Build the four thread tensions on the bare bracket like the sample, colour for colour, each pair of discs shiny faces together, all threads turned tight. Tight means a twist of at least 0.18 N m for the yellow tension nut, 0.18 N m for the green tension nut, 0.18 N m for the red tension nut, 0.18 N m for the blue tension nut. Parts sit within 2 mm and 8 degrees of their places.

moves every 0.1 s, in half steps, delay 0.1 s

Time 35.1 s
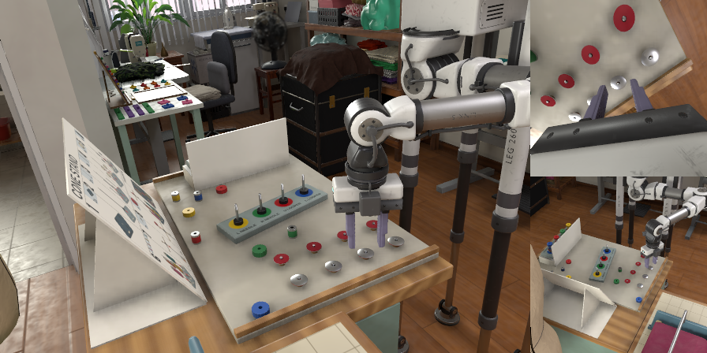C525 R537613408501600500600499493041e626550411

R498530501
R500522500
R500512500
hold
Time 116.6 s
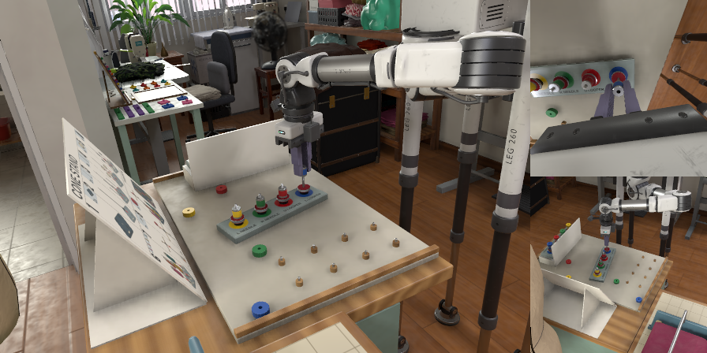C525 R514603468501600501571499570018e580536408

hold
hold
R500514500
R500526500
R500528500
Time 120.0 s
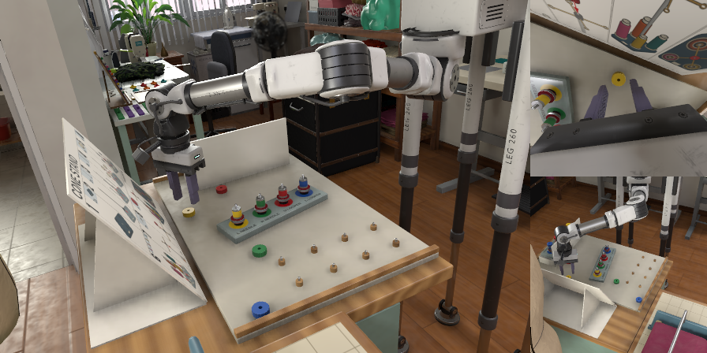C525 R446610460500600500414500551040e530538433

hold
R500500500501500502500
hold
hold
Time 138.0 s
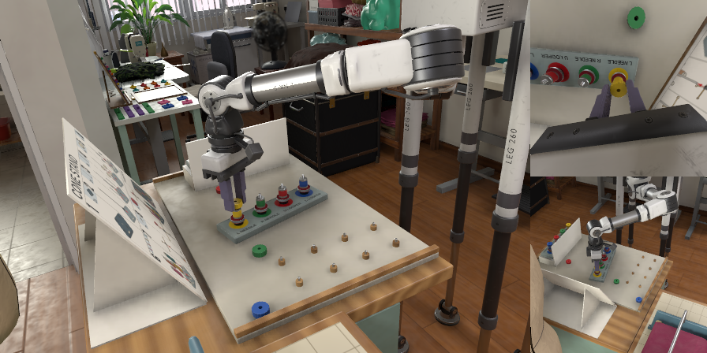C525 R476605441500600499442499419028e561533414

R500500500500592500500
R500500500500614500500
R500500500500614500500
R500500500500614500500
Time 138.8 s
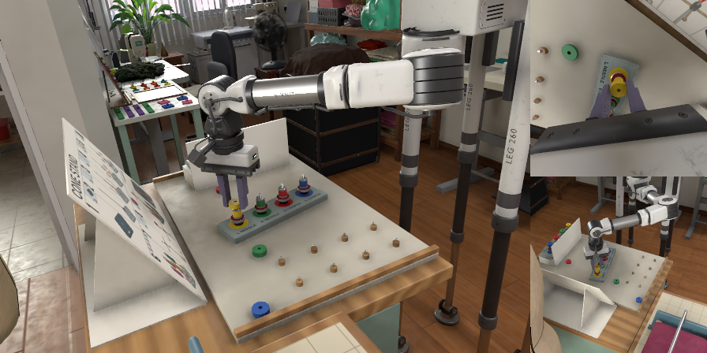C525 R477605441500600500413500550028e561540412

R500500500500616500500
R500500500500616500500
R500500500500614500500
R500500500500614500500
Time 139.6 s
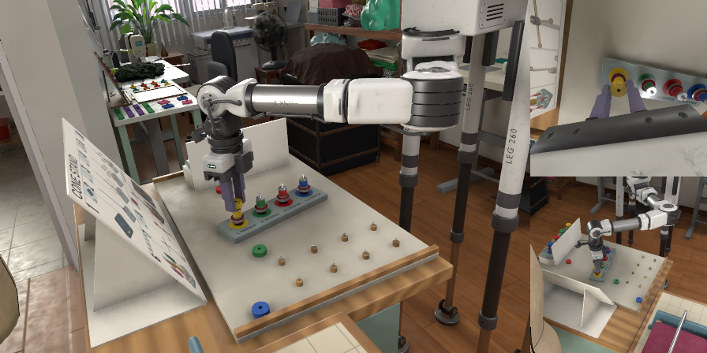C525 R476605441501600500558499582028e561548411

R500498500501614502500
R500498500498616501500
R500498500498616501500
R500498500498614501500
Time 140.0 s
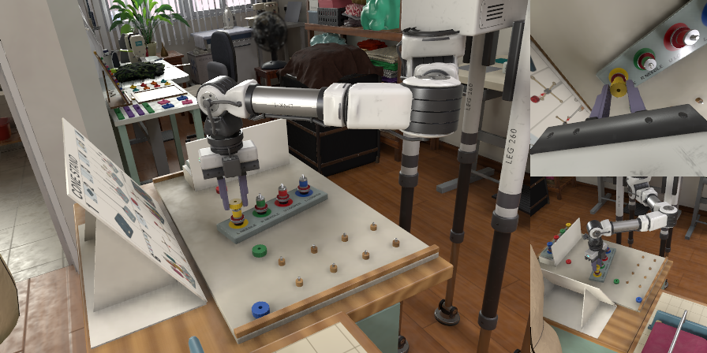C525 R476605441501600500600499501028e561550410

R500498500500614500500
R500498500500616500500
R500498500500616500500
R500498500500614500500
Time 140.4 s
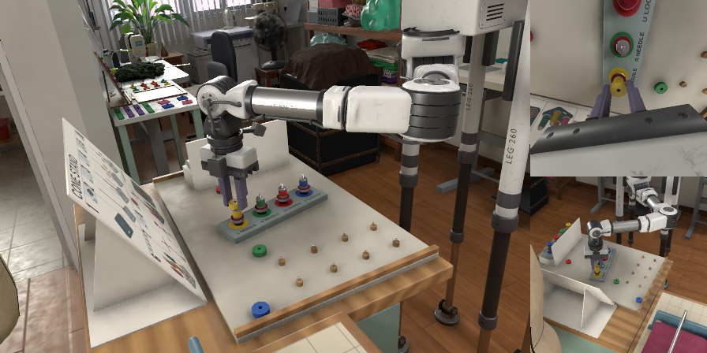C525 R476605441501600500575499434028e560552410

R500498500500614500500
R500498500501616502500
R500498500501608502510e504512498
R500498500500568500509
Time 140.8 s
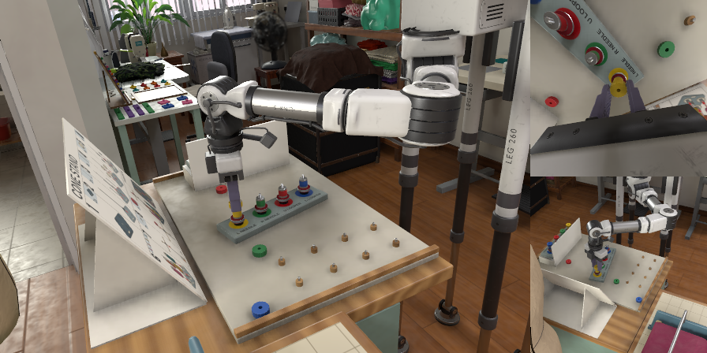C525 R476605441500600500502500400028e560553410

R500498500500526500500
hold
R502500499500492500500
R500502500500454500500
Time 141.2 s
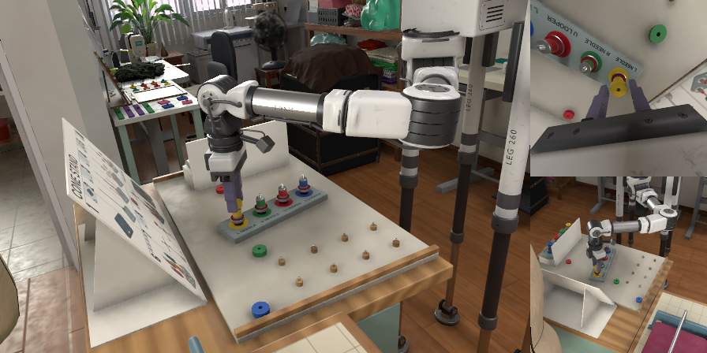C525 R476605441500600500482500402037e560554410

R500502500500412500500
R500500500500390500500
R500500500500386500500e502498499
R500500500500384500500
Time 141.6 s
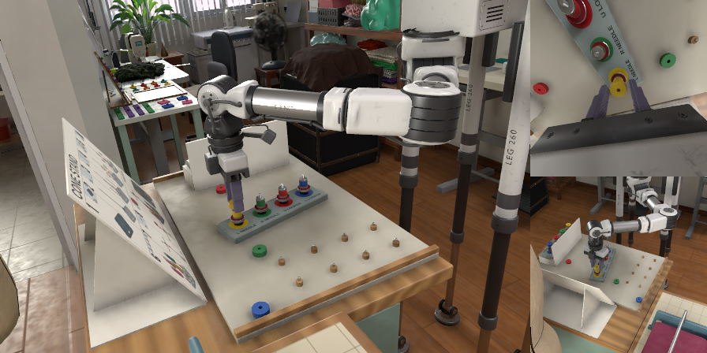C525 R476605441500600499543499410037e560553410

R500500500502384499500
R500500500502386499500
R500500500500386500500
R501500502500386500500
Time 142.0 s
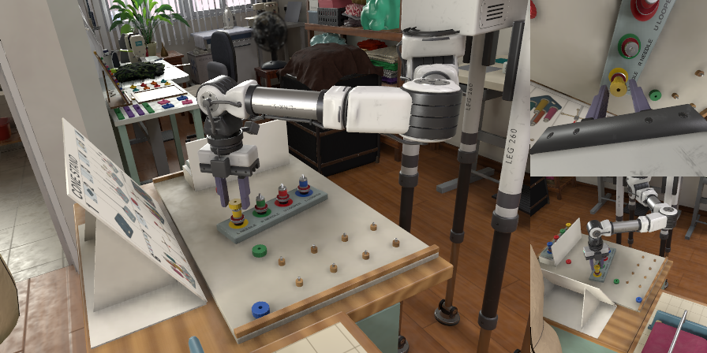C525 R476605441501600500596499472037e560552410

R501500502500384500500
R500500500500384500500
R500500500500386500500
R500500500502386499500e500498500
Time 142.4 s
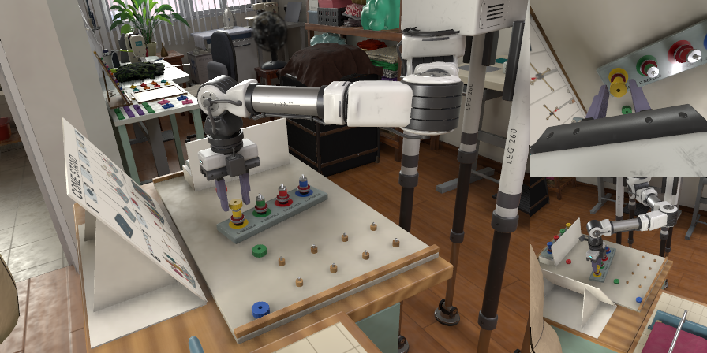C525 R477605441501600500585500552037e561549411

R500500500502386499500
R498500501500384500500
R500500500500384500500
R500498500500386500500
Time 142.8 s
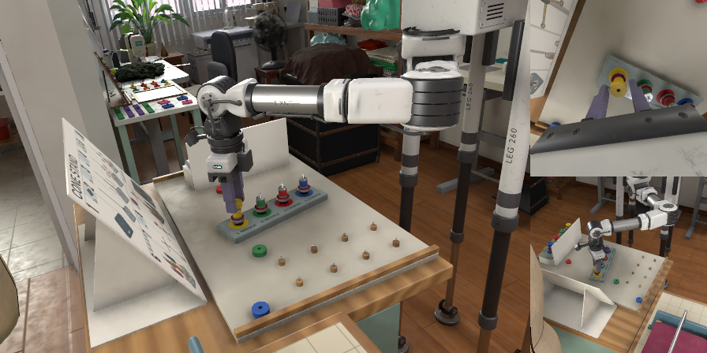C525 R476605441500600500518499598037e561547411

R499500498500386500500
R498500501500386500500
R500500500500384500500
R500500500500384500500
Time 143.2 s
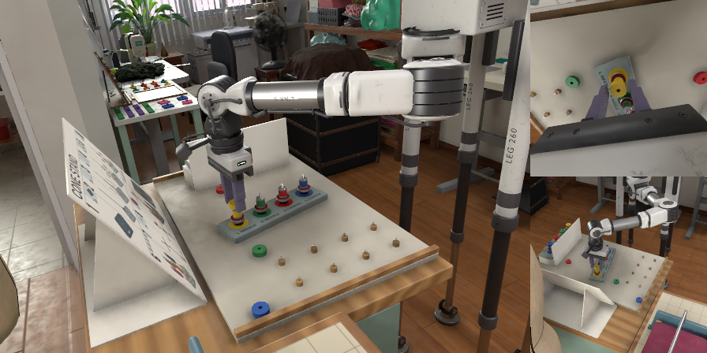C525 R476605441500600500432500573037e561543411

R500500500500386500500
R500498500500386500500
R500500500502386499500
R500500500502386499500e500486504
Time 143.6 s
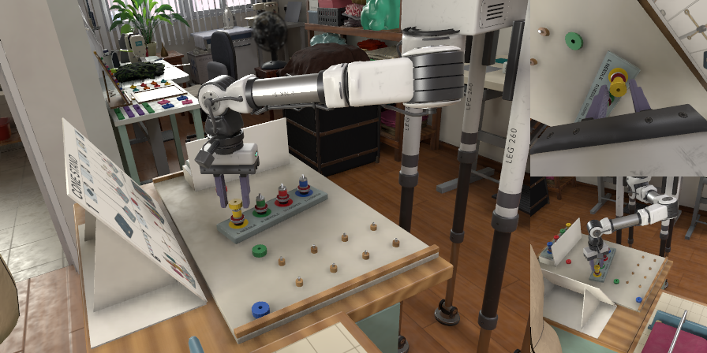C525 R476605441500600500400500509037e561539412

R500500500500384500500
R500500500500384500500
R500498500500394500463
R500500500500432500500
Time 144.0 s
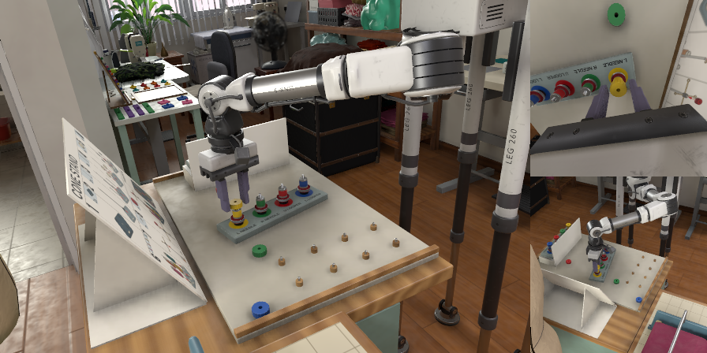C525 R476605441500600500426499433037e561535413

hold
R500500500500496500500
hold
hold
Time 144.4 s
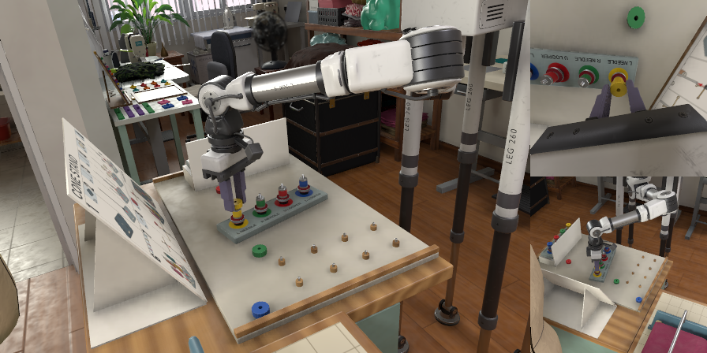C525 R476605441500600499441499419028e561533414

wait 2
R500500500500546500500
R500500500500592500500
R500500500500614500500
R500500500500614500500e501530490
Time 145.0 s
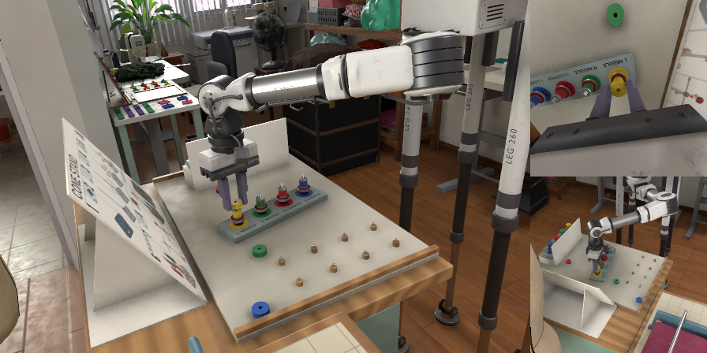C525 R476605441500600500413500450028e561535414

R500500500500614500500
R500500500500614500500
R500500500500616500500
R500500500500616500500
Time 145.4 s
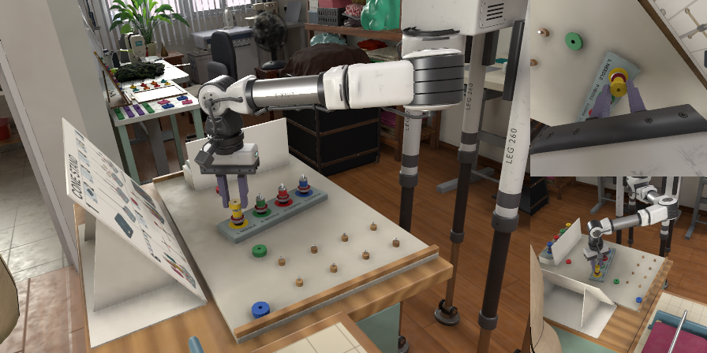C525 R477605441500600500405500530028e561540412

R500500500498614501500
R500500500498614501500
R500498500500616500500
R500498500500616500500
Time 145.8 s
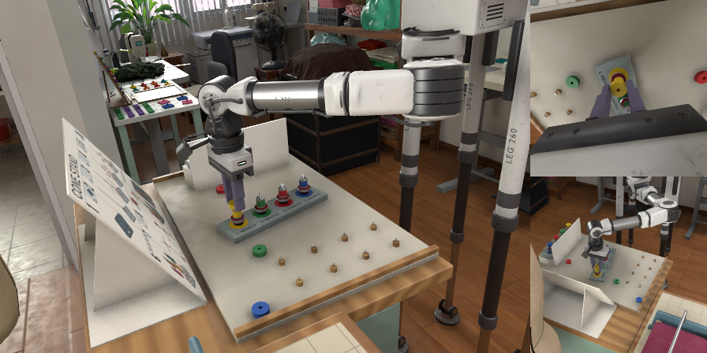C525 R477605441500600500459500591028e561544411

R500498500500614500500
R500498500500614500500
R500498500500616500500
R500498500500616500500
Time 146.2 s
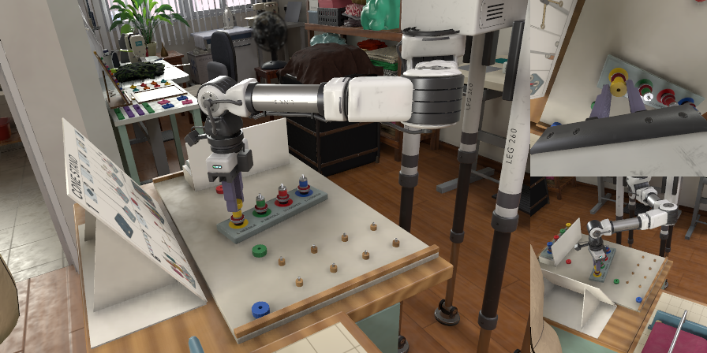C525 R477605441501600500549499587028e561547411

R500498500501614502500
R500498500501614502500e499518498
R500498500498616501500
R500498500498616501500
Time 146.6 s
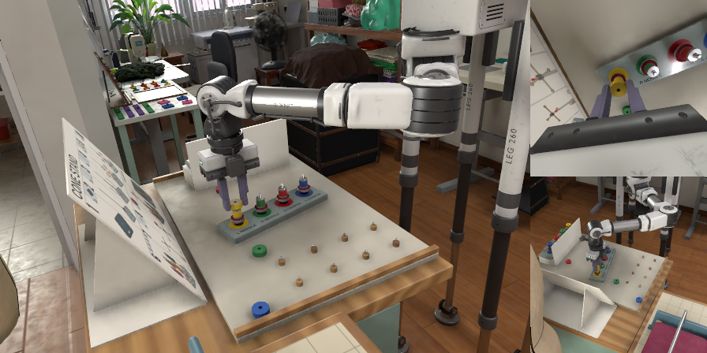C525 R476605441501600501595499532028e561550410

R500498500498616501500
R500498500500614500500
R500498500500614500500
R500498500500614500500
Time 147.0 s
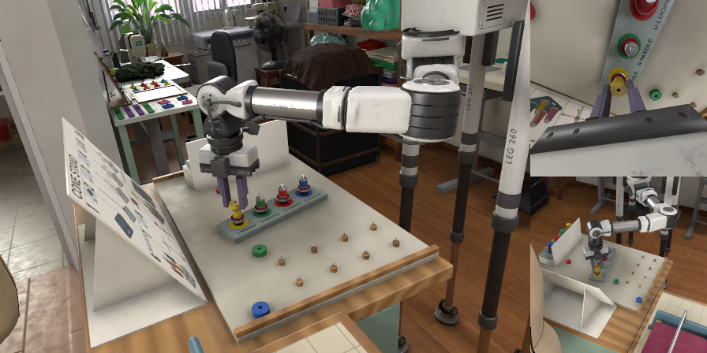C525 R476605441501600500588499452028e560552410

R500498500500616500500
R500498500500616500500
R500498500500616500500
R500498500501608502510
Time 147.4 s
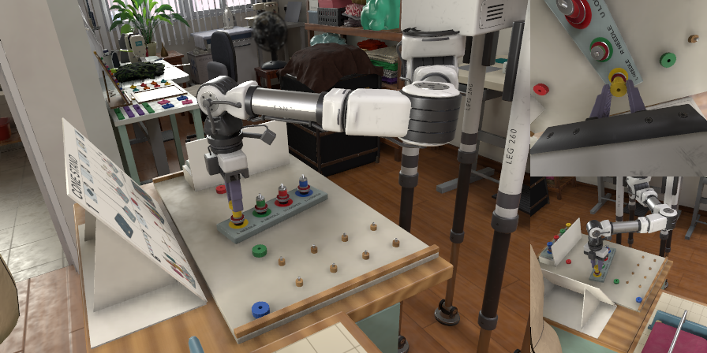C525 R476605441501600499523499403028e560553410

R500498500501568502500
R500498500500526500500
hold
R500500500500492500500
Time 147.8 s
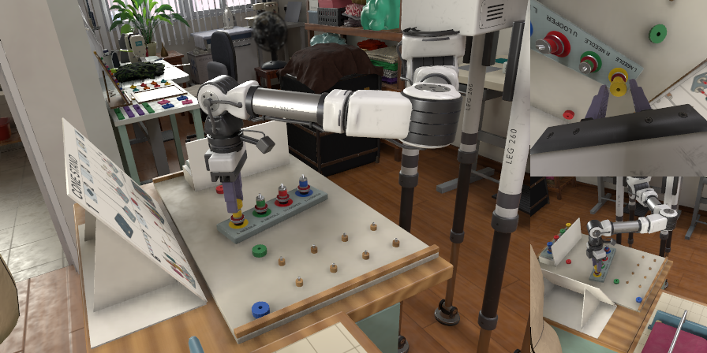C525 R476605441500600500482500402038e560554410

R500500500500452500500
R502500499500410500500e500500500
R500500500500390500500
R500502500500386500500
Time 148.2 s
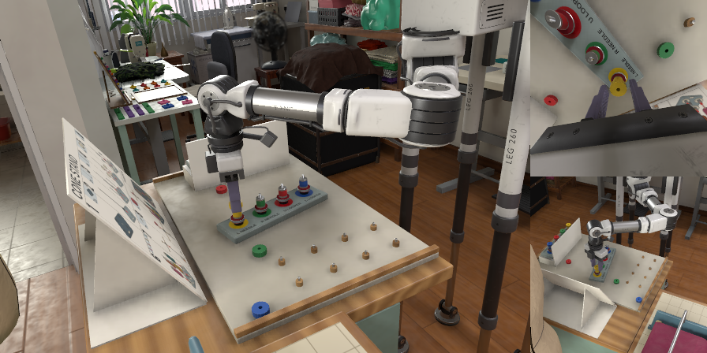C525 R477605441500600499524499403038e560554410

R500500500502384499500
R501500502502384499500
R500500500500384500500
R500500500500386500500
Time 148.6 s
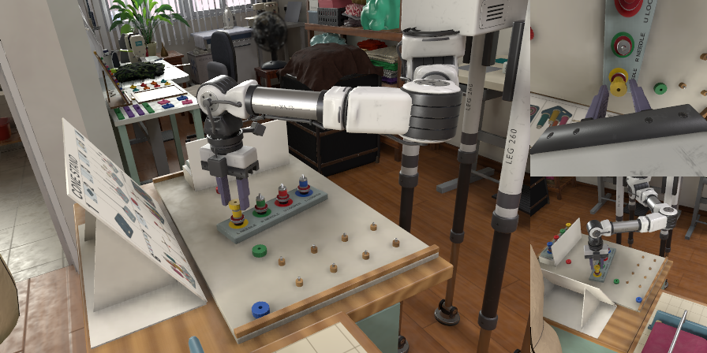C525 R476605441501600500588499453038e560552410

R500500500500386500500e500498500
R500500500500384500500
R500500500502384499500
R500500500502384499500
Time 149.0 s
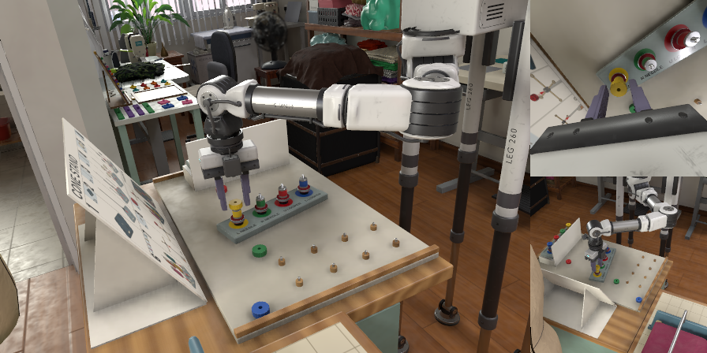C525 R476605441501600500594499534038e560551410

R500500500500384500500
R500500500500384500500
R500500500500386500500
R500500500500386500500
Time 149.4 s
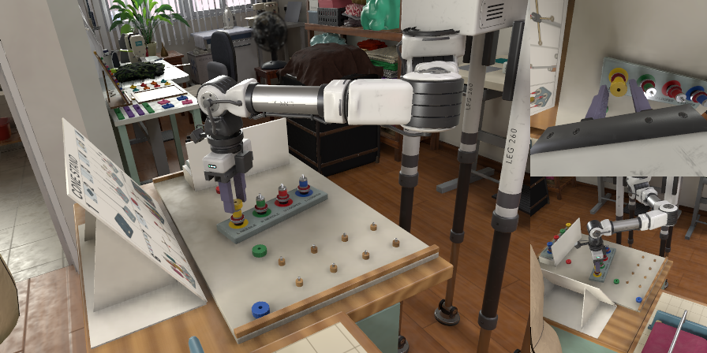C525 R476605441500600501537499593038e561548411

R500498500500384500500
R500500500500392500462
R500500500500432500500
R500500500500474500500
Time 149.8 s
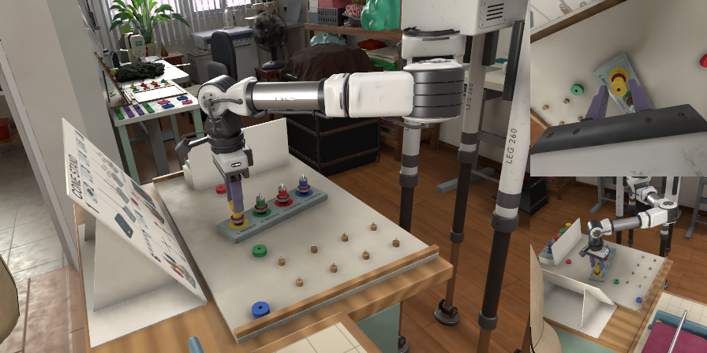C525 R476605441500600500461500592036e561545411

hold
hold
hold
R500500500500544500500
R500500500500588500500
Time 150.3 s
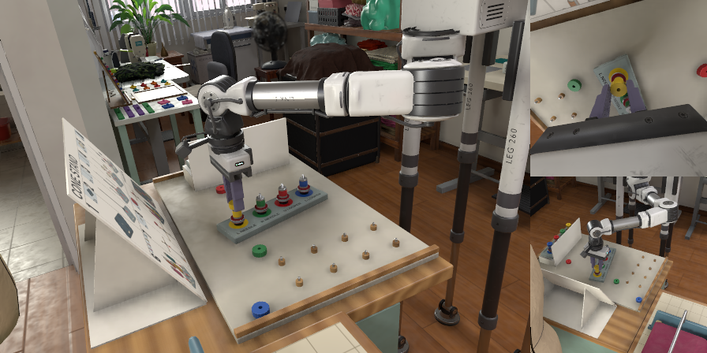C525 R476605441500600500457500590028e561544411

R500500500500608500500e496524497
R500500500500610500500
R500500500500610500500
R500500500500610500500
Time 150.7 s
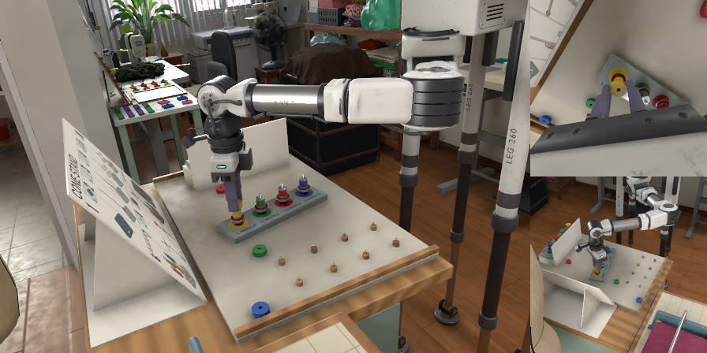C525 R476605441500600500525499597028e561548411

R500500500500610500500
R500500500499610503500
R500500500499610503500
R500500500500610500500
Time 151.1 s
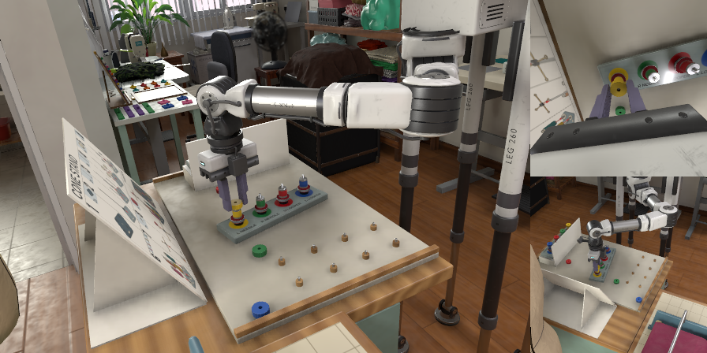C525 R476605441501600500587499550028e561550410

R500498500500610500500
R500498500500610500500
R500498500498612501500
R500498500498612501500
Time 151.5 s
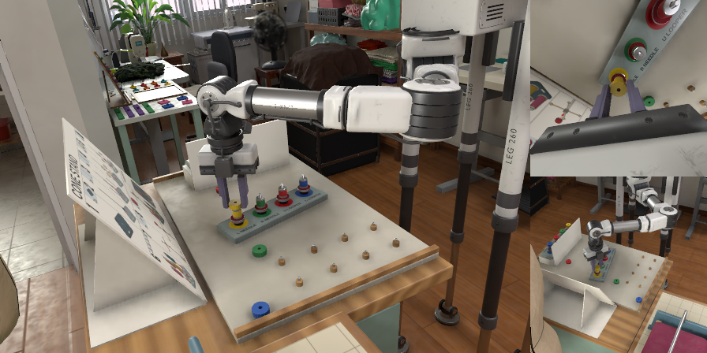C525 R476605441501600500596499473028e560552410

R500500500500612500500
R500500500500606500500
R500500500500586500500
R500500500500560500500
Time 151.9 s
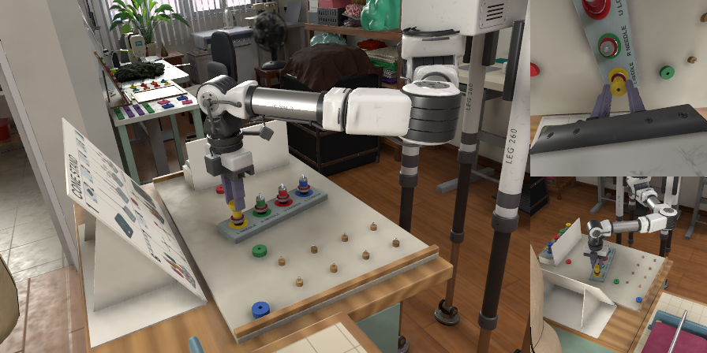C525 R476605441501600500548499412027e560553410

R500500500500534500500
hold
hold
hold
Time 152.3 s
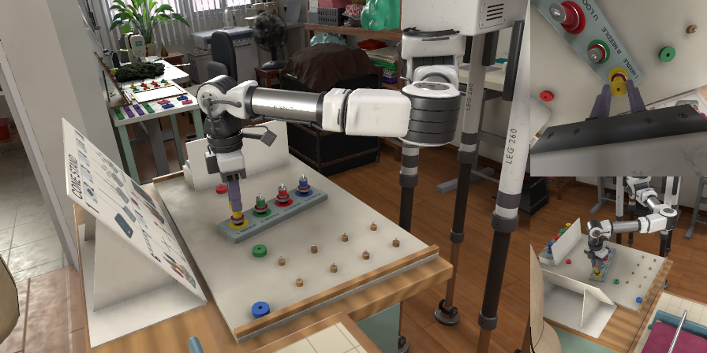C525 R476605441501600500522499402028e560553410

R500500500500520500500
R500500500500536500500
R500500500500530500500
hold
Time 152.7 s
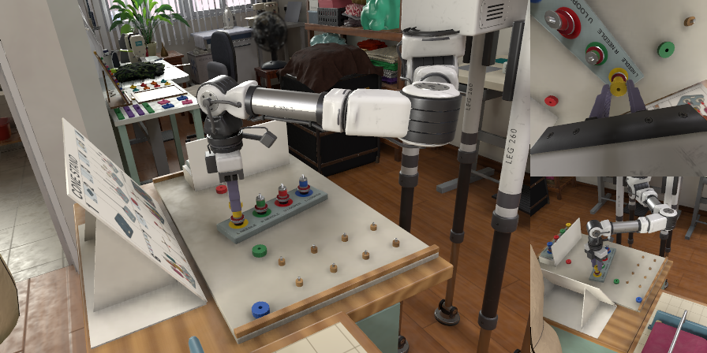C525 R476605441501600500510500400029e560553410

hold
hold
R500500500500500500512
hold
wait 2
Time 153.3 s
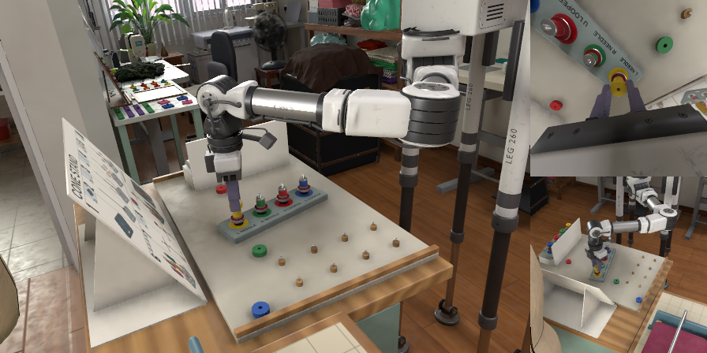C525 R476605441501600500505500400028e560554410

hold
hold
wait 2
R502486499
R503474496500496500500
